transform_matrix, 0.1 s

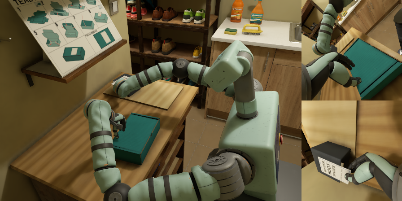R 763 -225 86, 70 -72 0, -1 0 -100, 10, tips 13 29 103, 17 50 104, 3 53 104. L 541 121 116, 0 0 -100, -11 99 0, 34, tips 13 -16 104, 18 -63 105, 3 -63 105. Base. Camera 81 711 767, 39 -73 -56, -90 -44 -4
right matrix: -0.715 -0.006 0.699 0.763 -0.699 -0.001 -0.715 -0.225 0.005 -1.000 -0.003 0.086; gripper: 0.010; thumb: 0.013 0.029 0.103; index: 0.017 0.050 0.104; middle: 0.003 0.053 0.104
left matrix: -0.994 -0.107 -0.004 0.541 -0.107 0.994 -0.001 0.121 0.005 -0.001 -1.000 0.116; gripper: 0.034; thumb: 0.013 -0.016 0.104; index: 0.018 -0.063 0.105; middle: 0.003 -0.063 0.105
base: 0.000 0.000 0.000

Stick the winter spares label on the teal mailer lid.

right matrix: -0.726 -0.003 0.688 0.768 -0.688 -0.003 -0.726 -0.230 0.004 -1.000 0.000 0.086; gripper: 0.002; thumb: 0.013 0.031 0.102; index: 0.017 0.048 0.104; middle: 0.003 0.051 0.105
left matrix: -0.994 -0.107 -0.005 0.541 -0.107 0.994 -0.001 0.121 0.005 -0.001 -1.000 0.116; middle: 0.004 -0.063 0.105
